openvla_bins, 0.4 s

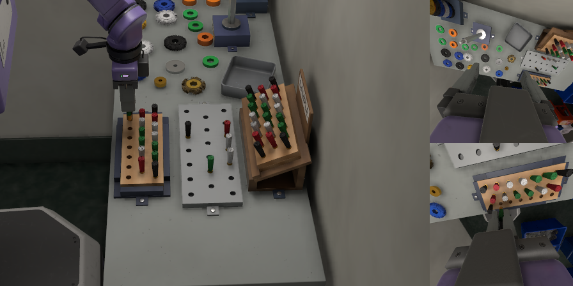R -181 -85 1494, -3 73 68, 7 68 -73, 12. L 36 -437 1531, -3 72 69, 12 69 -71, 94. Base. Camera 1082, 3 -72 -69

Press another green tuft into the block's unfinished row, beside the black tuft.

127 130 130 128 128 128 0 128 128 128 128 128 128 255 128 128 128
